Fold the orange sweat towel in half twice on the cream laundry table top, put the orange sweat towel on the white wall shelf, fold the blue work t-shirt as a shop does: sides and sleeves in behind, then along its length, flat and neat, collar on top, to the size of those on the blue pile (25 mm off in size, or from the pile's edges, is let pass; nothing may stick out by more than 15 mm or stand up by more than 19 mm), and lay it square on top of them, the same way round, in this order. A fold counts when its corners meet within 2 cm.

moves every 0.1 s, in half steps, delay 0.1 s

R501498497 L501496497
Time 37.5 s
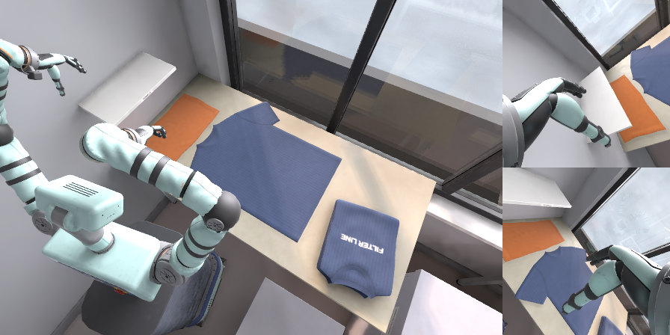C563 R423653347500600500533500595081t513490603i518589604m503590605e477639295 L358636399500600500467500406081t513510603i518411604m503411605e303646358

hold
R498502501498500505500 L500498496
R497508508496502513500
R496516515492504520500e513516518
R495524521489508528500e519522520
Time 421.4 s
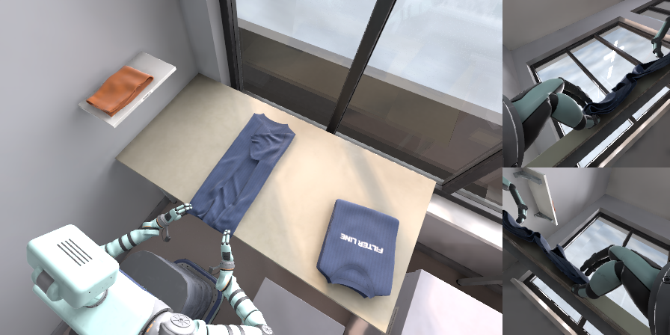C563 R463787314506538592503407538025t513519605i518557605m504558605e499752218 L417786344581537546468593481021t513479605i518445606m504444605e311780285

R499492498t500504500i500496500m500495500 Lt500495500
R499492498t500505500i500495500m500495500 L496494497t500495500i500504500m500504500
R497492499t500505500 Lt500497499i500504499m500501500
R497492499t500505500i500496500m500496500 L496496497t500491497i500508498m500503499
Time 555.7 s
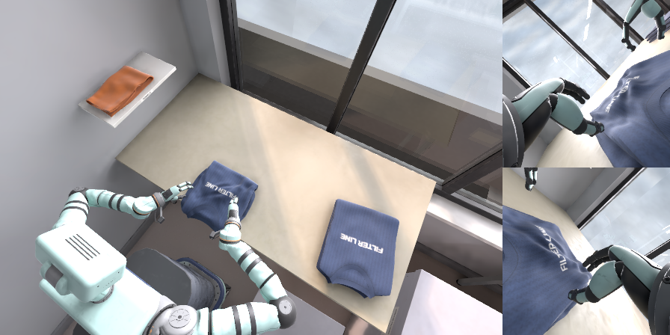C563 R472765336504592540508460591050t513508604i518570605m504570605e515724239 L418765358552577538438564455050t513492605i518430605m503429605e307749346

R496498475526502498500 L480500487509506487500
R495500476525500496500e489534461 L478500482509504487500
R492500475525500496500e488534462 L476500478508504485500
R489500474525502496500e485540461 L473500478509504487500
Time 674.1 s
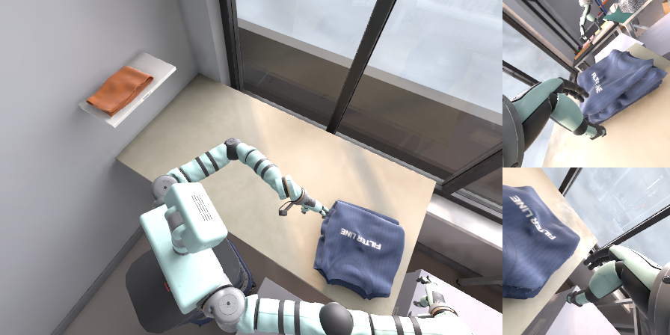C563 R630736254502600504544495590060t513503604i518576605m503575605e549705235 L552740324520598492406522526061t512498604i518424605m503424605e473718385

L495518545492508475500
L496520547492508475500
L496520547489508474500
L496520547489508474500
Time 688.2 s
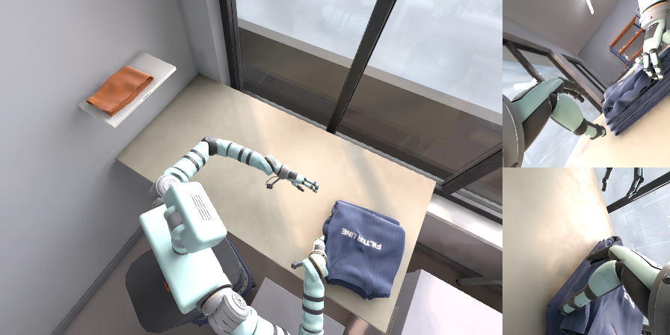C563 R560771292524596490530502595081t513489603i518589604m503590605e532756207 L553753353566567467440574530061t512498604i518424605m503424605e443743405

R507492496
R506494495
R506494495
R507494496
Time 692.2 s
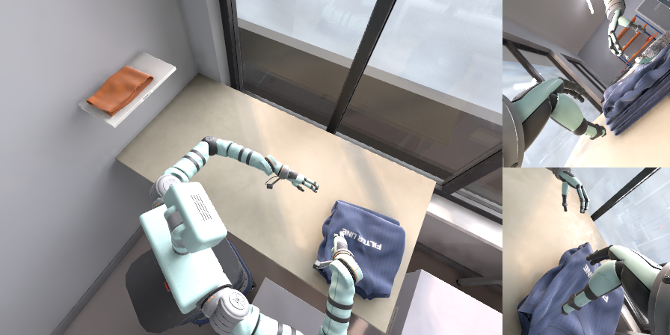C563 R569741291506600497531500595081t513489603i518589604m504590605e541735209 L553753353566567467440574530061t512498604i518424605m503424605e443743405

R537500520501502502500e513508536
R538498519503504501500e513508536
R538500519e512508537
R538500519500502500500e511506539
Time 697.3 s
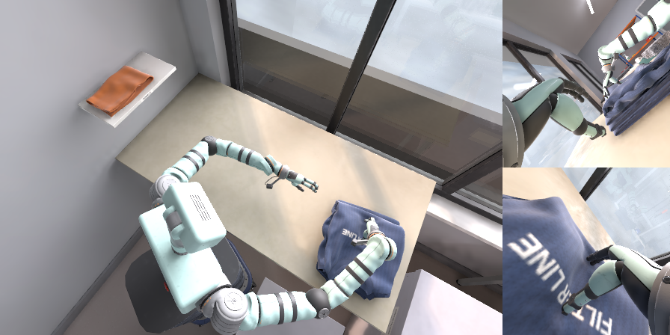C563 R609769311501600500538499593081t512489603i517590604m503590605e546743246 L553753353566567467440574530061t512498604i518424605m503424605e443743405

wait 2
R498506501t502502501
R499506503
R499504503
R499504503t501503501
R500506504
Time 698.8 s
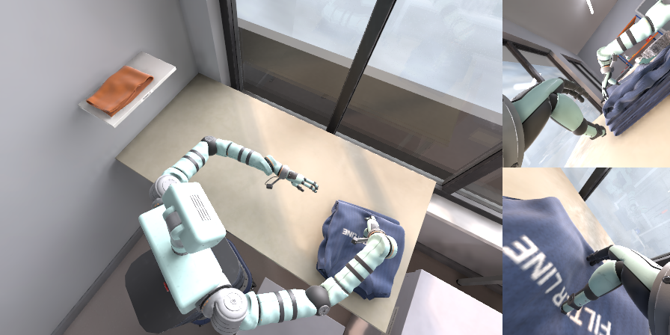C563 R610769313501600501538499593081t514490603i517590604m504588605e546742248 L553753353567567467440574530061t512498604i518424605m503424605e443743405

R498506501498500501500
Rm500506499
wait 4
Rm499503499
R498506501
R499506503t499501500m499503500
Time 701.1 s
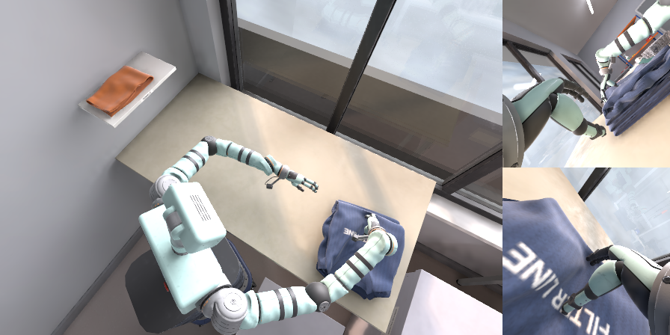C563 R611769315501600501538499593081t513490603i518589604m503589605e546741251 L553753353567567467440574530061t512498604i518424605m503424605e443743405

hold
Ri500501500
Rm501505500
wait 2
R497504499
R496506497
R496506496t500501500
R495504494
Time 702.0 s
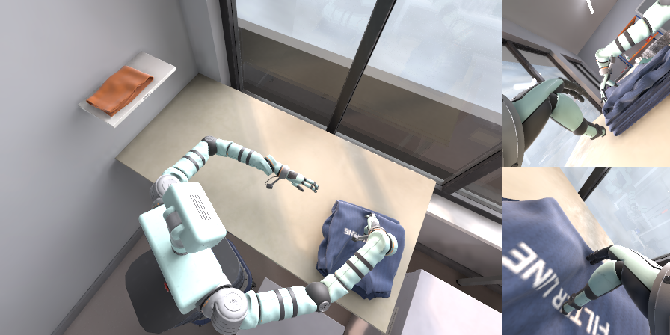C563 R611769315501600501538499592081t513490603i518590604m503591605e546741251 L553753353567567467440574530061t512498604i518424605m503424605e443743405

R495504494m500502500
R496506496
R495506494i500499501m501500500
R496504491m501499500
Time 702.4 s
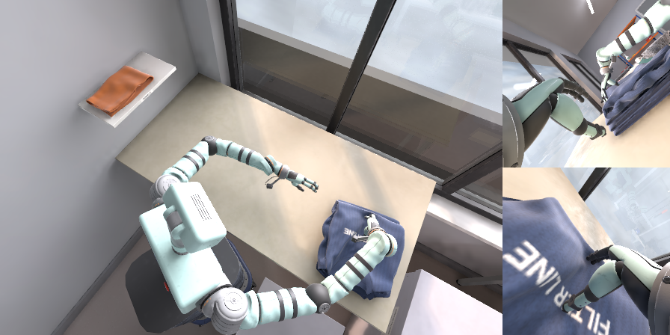C563 R611769315501600501538499592081t512492604i518590604m503593605e546742249 L553753353567567467440574530061t512498604i518424605m503424605e443743405

R496504491t501498499m501497500
hold
R496504491i499499500m500496501
R495504489m500495501
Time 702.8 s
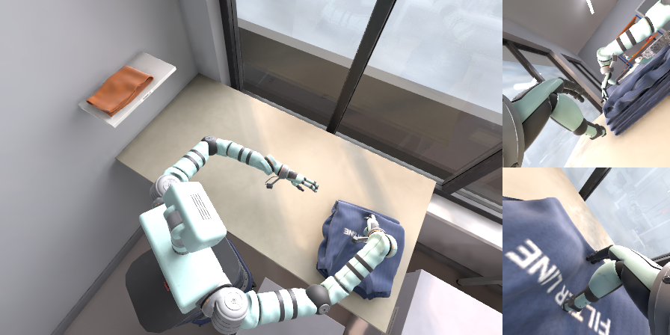C563 R610769314501600500538499593081t512492603i518589604m504593604e546742248 L553753354567567467440574530061t512498604i518424605m503424605e443743405

R495506489t501499500
R496506491t502499500i500501499m500494501
R496504491t502500500i501502499
R495504489t502500500m500494502
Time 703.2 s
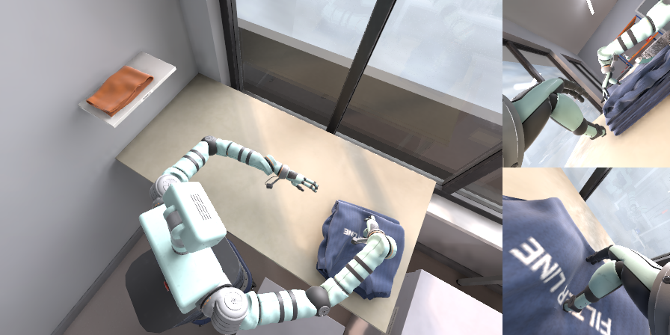C563 R610769313501600501538499593081t513493603i517587605m504592604e546743247 L553753354567567467440574530061t512498604i518424605m503424605e443743405

R496506488i501503499m500494502
R497506490
R496506491m500493502
Rt501499499i500502499
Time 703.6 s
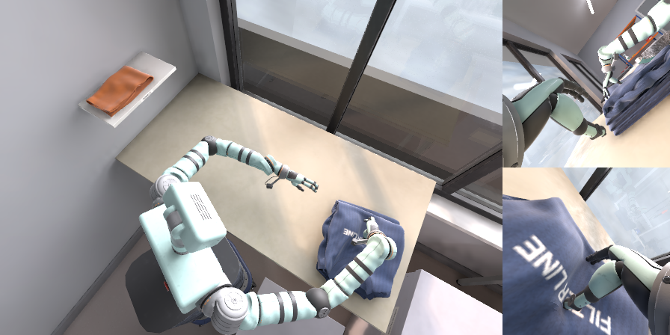C563 R609769312501600501538499593081t514495604i518588604m504592605e546743246 L553753354567567467440574530061t512498604i518424605m503424605e443743405

Rm500492501
Ri500502499
hold
Rm500492501
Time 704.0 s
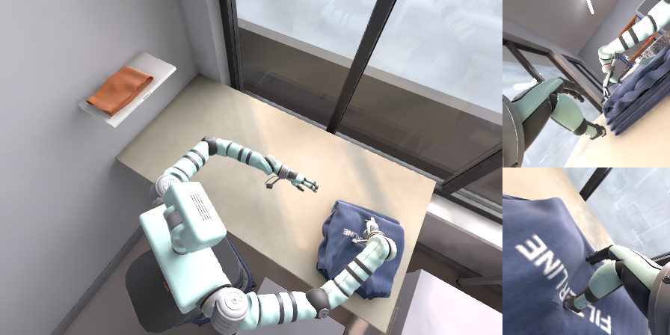C563 R609769311501600501538499593081t514495603i518588605m504590605e546743245 L553753354567567467440574530061t512498604i518424605m503424605e443743405

Ri501504498
R497502495
R497492495
R498482496497500504500t501499500
R499474498i500502499m500497501
R498470501t499499501i500499500
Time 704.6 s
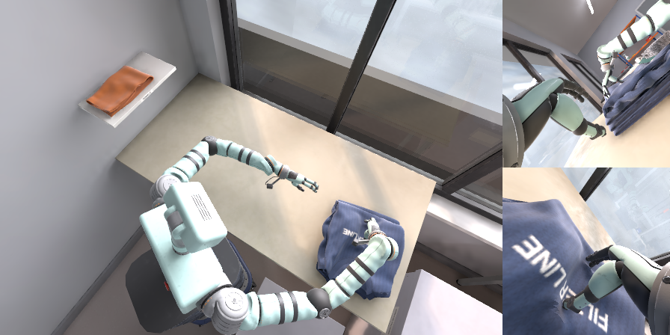C563 R609767311499600500538500593079t514494603i518588604m504584606e547742246 L553753353566567467440574530061t512498604i518424605m503424605e443743405

R498474501t498498501m500503499
R498480501498500496500t498500501i500498500m500501499
R497484504496500493500t499501501m500501499
R497486508496500491500t500504501i500500499m500498500
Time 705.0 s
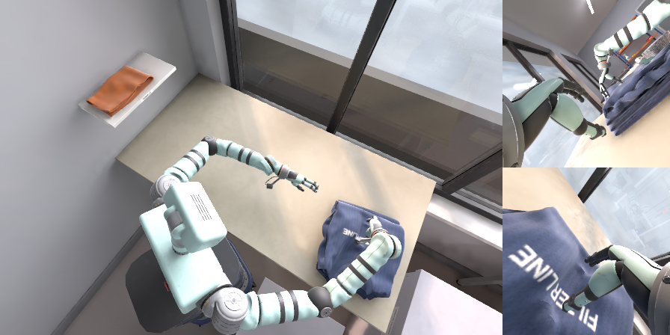C563 R610763311501600499538501593079t513492604i518583606m504585605e547739246 L553753353566567467440574530061t512498604i518424605m503424605e443743405

R499488512496500491500t500506501i500503499m500499500
R500490513497500490500t500501500i500505498
R500490518497500490500t500502500i500502499m500497500
R501490520497500490500t500503500i500501499m500495500
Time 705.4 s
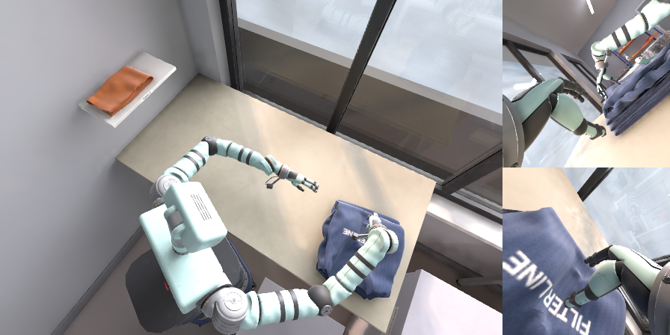C563 R610761314508600496538501593074t513496605i518582606m504584605e547739248 L553753353566567467440574530061t512498604i518424605m503424605e443743405

R501490520496500491500i500501499m500495500
R501492520495500489500t500503500i500498499m500495500
R504494521496500488500t500503499i500496498m500496500
R504496521497500490500i500502499m500495500
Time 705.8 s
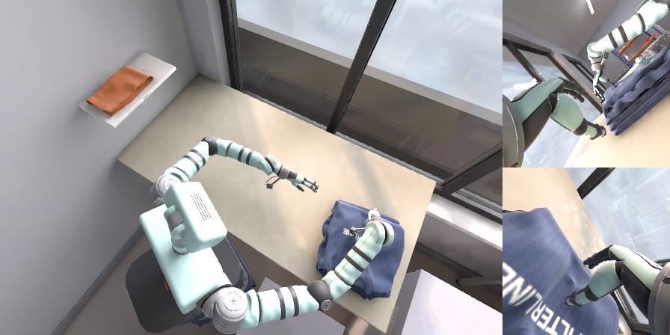C563 R612760319516598492538501593064t513500605i517577608m504577605e547737251 L553753354566567467440574530061t512498604i518424605m503424605e443743405

R503498519497500490500t500503500i500511497
R504500516496500491500t500506500m500496500
R506504517496500493500i500498500m500499500
R504510518498500492500t500501500i500498500m500499500
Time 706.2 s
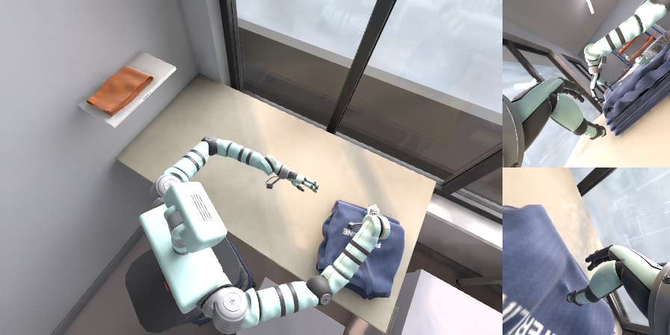C563 R614760323522597490538501593061t513506604i518586605m504573605e547736255 L553753354566567467440574530061t512498604i518424605m503424605e443743405

R504514518499500494500t500504500i500494500m500496500
R505514515497500495500t500503500i500491500
R505514515496500493500i500489500
R504510512t500502500i501500500
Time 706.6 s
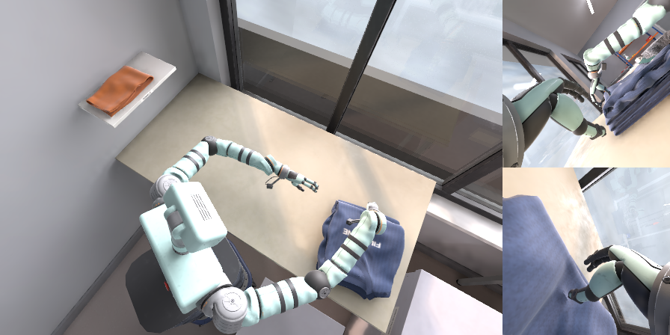C563 R616764327526596488538501593050t513509604i517575606m504569605e546736260 L553753354566567467440574530061t512498604i518424605m503424605e443743405

R498504505t500509499i500499500m500497499
Rt499500500i500497500m499500500
Rt500498500i500497500m500501500
Ri500497499
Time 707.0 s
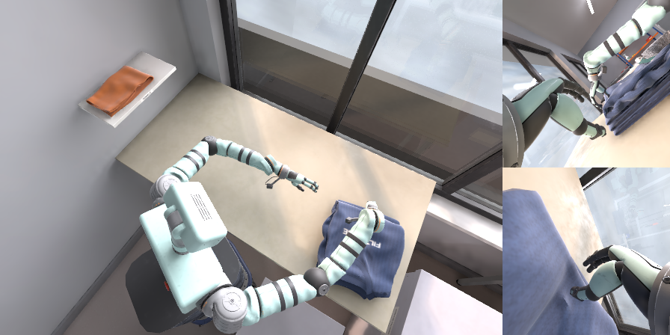C563 R616765329528595488538501593044t513513604i518572606m503568605e546736262 L553753354566567467440574530061t512498604i518424605m503424605e443743405

Ri500497500
Ri500498500
R497500499
R497504499501500497500
R497506499
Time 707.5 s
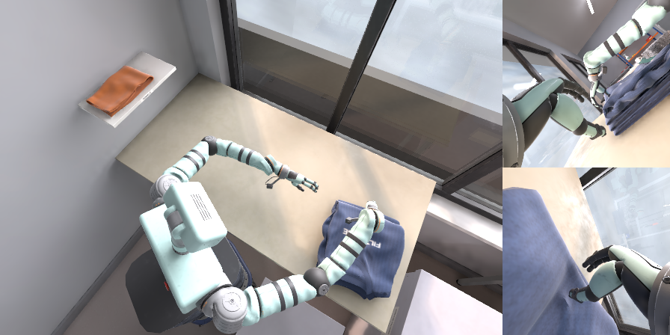C563 R616766329528595488538501593046t513510604i518569605m504569605e546736262 L553753354566567467440574530061t512498604i518424605m503424605e443743405

R497508499
R496508500
R496506500502500499500
R496502500
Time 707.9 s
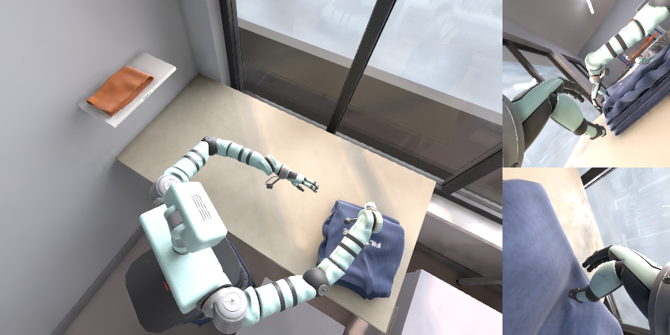C563 R616768329529595488538500593046t513510604i518569605m504569605e545738261 L553753354566567467440574530061t512498604i518424605m503424605e443743405

hold
hold
hold
hold
R496498497
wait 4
R496498497
R496500497
Rt500500501
hold
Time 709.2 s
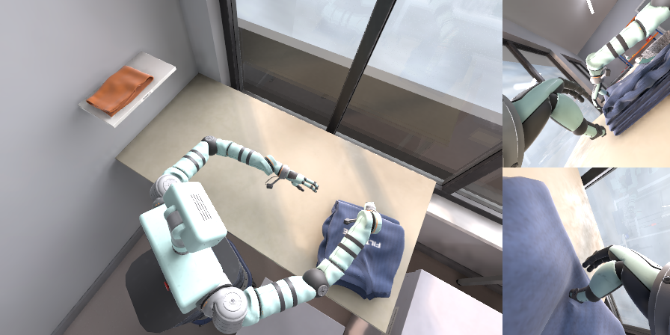C563 R616769329529595488538500593046t512510604i518569605m504569605e545739261 L553753354566567467440574530061t512498604i518424605m503424605e443743405

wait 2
R496500497
Rt501499500
hold
Rt502499499
hold
Rt502500500i500498500m500498500
R498500496t501503500m500499500
R497500495t501501500i500499500
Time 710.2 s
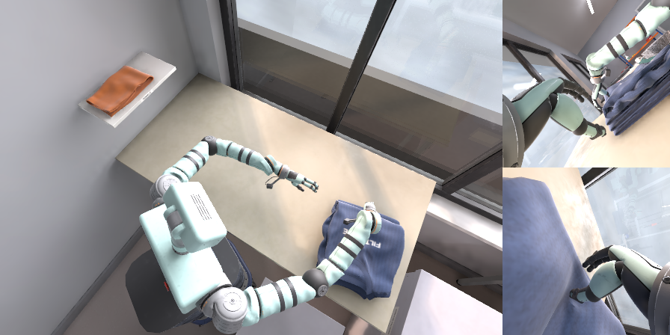C563 R616769329529595488538500593045t512510604i518568605m504568605e545739261 L553753354566567467440574530061t512498604i518424605m503424605e443743405

R495498494t501501500i500499500
R496498493t501506500i500496500m500498500
R496498493t501503500m500496500
R495498494t501504500i500495500m500495500
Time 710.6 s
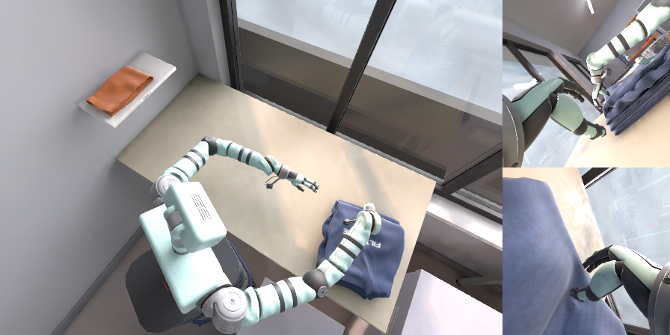C563 R616769328529595488538500592040t512514604i518566605m504567605e545739260 L553753354566567467440574530061t512498604i518424605m503424605e443743405

R496500496t500503500i500495500m500495500
R496498496t501503500i500495500m500495500
R495498494t501503500i500496500m500495500
R495500494t501503500i500496500m500495500
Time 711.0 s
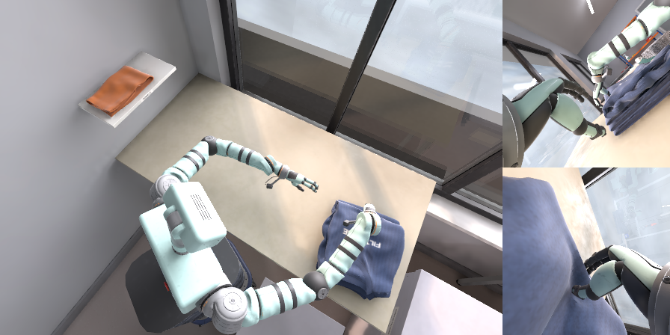C563 R616769327529595488538500592031t512517604i518560606m504561605e545740259 L553753354567567467440574530061t512498604i518424605m503424605e443743405

Rt501503501i500496500m500496500
R496498493t501503501i500496500m500496500
R496498493t501504500i500496500m500496500
R497500495t501501500m500499500
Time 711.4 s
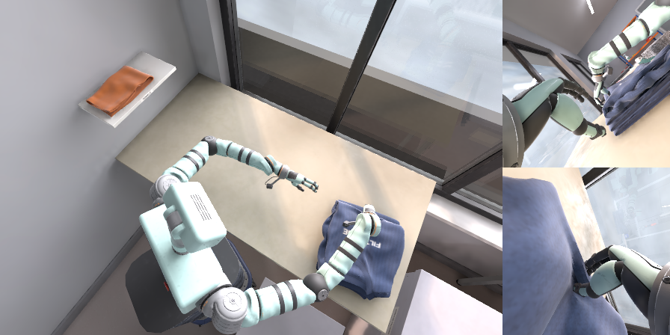C563 R615769326529595488538500593022t512521604i518556606m504556605e545740257 L553753354567567467440574530061t512498604i518424605m503424605e443743405

R496500496t501507498i500494498m500498499
R495498494t502513497i500490497m500496499
R496498493t502515495i500490496m500495498
R496498496
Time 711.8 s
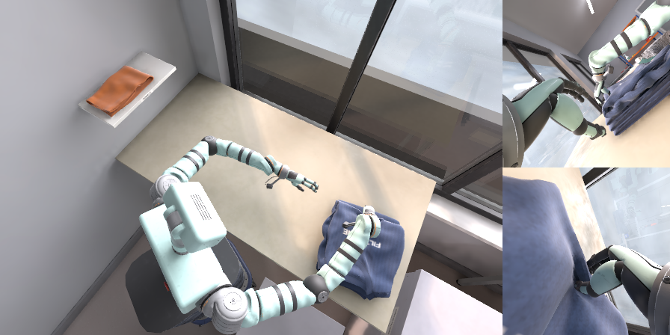C563 R615769325529595488538500592011t512528603i518549604m504553604e545741256 L553753353566567467440574530061t512498604i518424605m503424605e443743405

R496498496t502510497i499494498m500497499
R496498496
R496498496i499493498
Rt502509497i500492498m500497500
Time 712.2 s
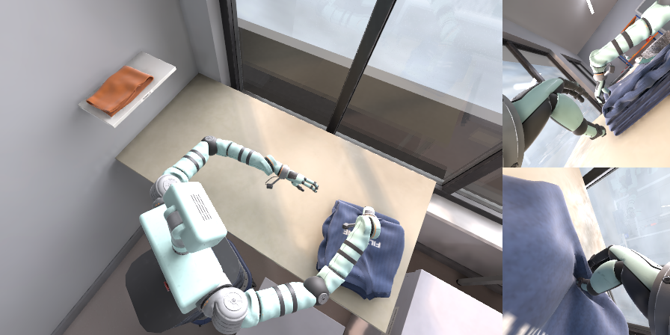C563 R614769324529595489538500593005t513532602i517548604m504550604e546742255 L553753354566567467440574530061t512498604i518424605m503424605e443743405

Rt502510497
Ri500491497m500496499
R497500499
Rt502511496i499490497m500496499
hold
hold
R498500496t502512496i500490496m500496498
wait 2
R500494500502500499500
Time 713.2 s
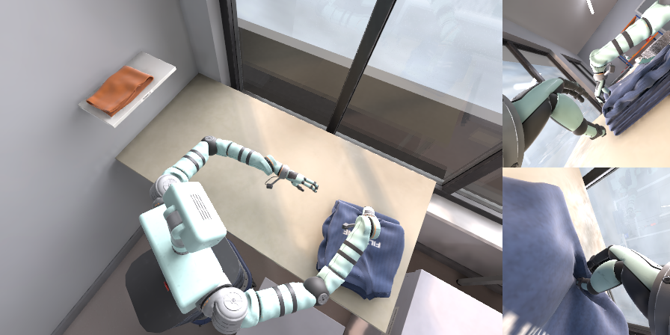C563 R614769324529595489538499593003t512531603i518547605m503548604e546742255 L553753354566567467440574530061t512498604i518424605m503424605e443743405

R501490502504498498500
R501488502504498498500t502513495
R499486503505498497500
R500488504505498497500
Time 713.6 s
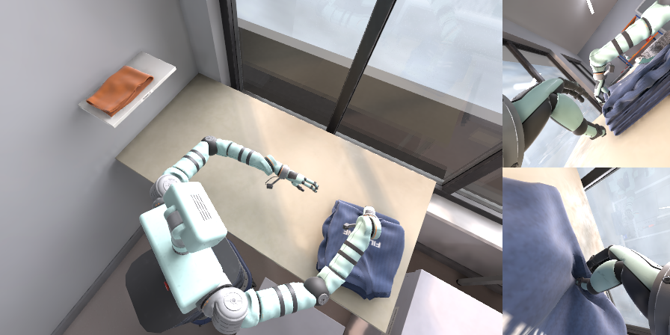C563 R615768325530595491537497593004t513531603i518547605m503548604e546742255 L553753353566567467440574530061t512498604i518424605m503424605e443743405

R501492506505498497500
R501494506505498497500
R501496506505498497500
R502496508508498498500
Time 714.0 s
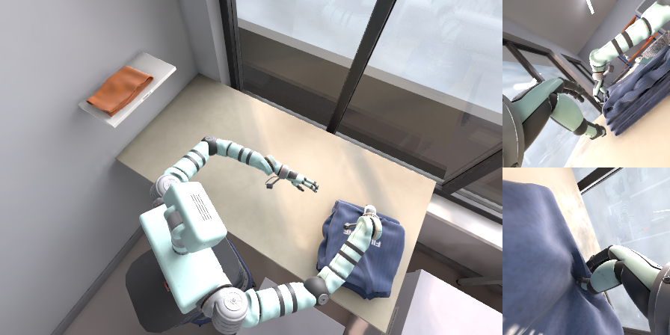C563 R616767326532595495536493593004t513531603i518547605m503548604e546742255 L553753353566567467440574530061t512498604i518424605m503424605e443743405

R501494506507498496500
R501494506507498496500i499490496
R502496508507498496500
R500496509505498497500
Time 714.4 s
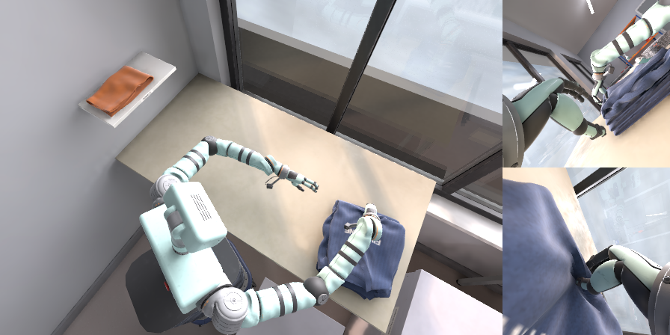C563 R617766328534594501534487593003t513531603i518547605m503548604e545742255 L553753353566567467440574530061t512498604i518424605m503424605e443743405

R500496509505498497500
R500496509505498497500
R500496509508498498500
R500496509505498497500
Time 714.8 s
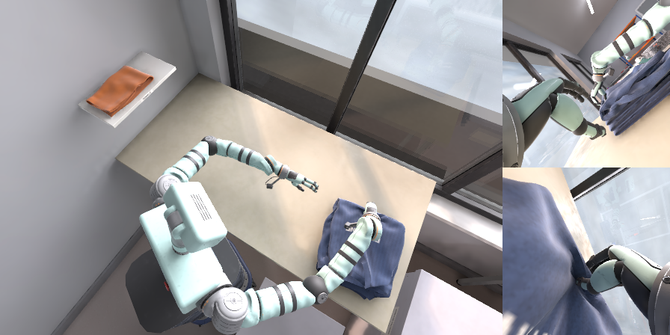C563 R617766331535593505532483593003t513531603i518547605m503548604e545743256 L553753354566567467440574530061t512498604i518424605m503424605e443743405

R499496507505498497500
R499496507505498497500
R499496507505498497500
hold
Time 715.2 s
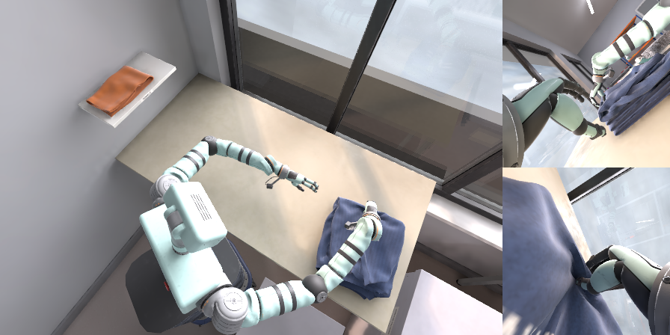C563 R618766333537593510531478593003t513531603i518547605m503548604e545743257 L553753353566567467440574530061t512498604i518424605m503424605e443743405

hold
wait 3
R498496501502500499500
R499494503504498498500
R500492504505498497500
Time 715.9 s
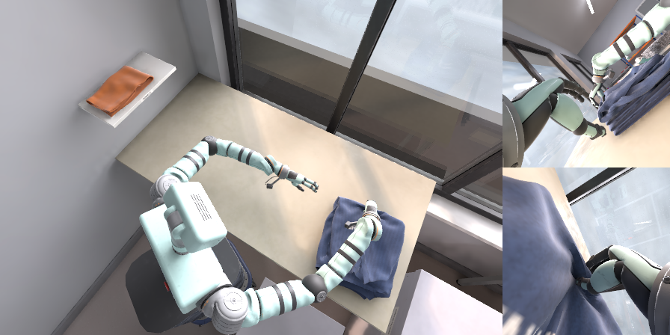C563 R618766334537592511530476592003t513531603i518547605m503548604e545743257 L553753353566567467440574530061t512498604i518424605m503424605e443743405

R498492505508498498500
R498492505508496498500
R500492504507496496500
R500490504509498496500
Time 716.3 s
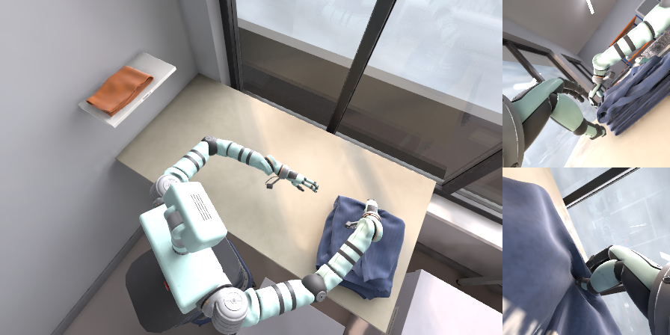C563 R619765335538591517527472592003t513532603i518547605m503548604e544744257 L553753353566567467440574530061t512498604i518424605m503424605e443743405

R497492504509498496500
R497492504507498496500
R500492504507498496500m500496499
R500492504507496496500
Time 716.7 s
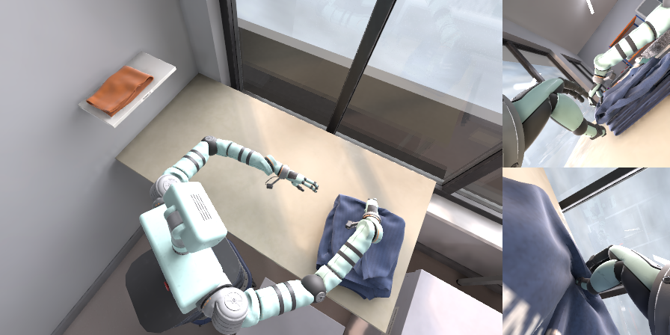C563 R620764336540589523525465590003t513532603i518547605m503548604e544745257 L553753353566567467440574530061t512498604i518424605m503424605e443743405

R498492505507496496500
R498492505508498498500
R497492504506498499500
hold
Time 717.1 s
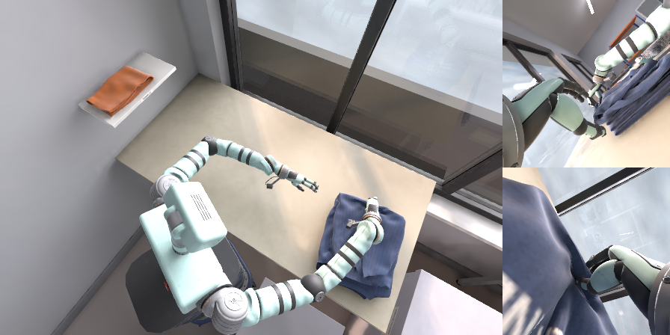C563 R620763338541586529522460589003t513532603i518547605m503548605e544746257 L553753354566567467440574530061t512498604i518424605m503424605e443743405

R496496500502500499500
hold
hold
hold
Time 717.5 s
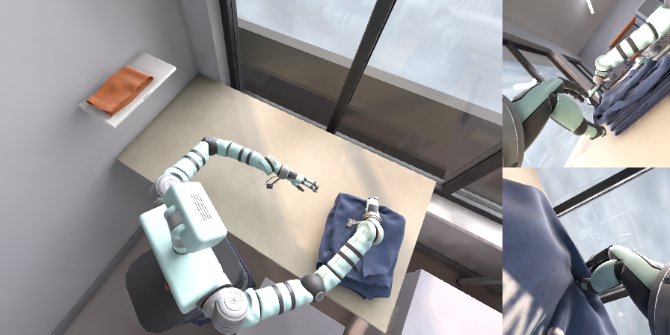C563 R620763338542586530522458588003t513532603i518547605m503548605e544746257 L553753353566567467440574530061t512498604i518424605m503424605e443743405

R496502497
R496506497
R496508500t501509497i499493497m500498498
R496508500t500501500i499500499m500502500
Rt500492501i500507500m500508500
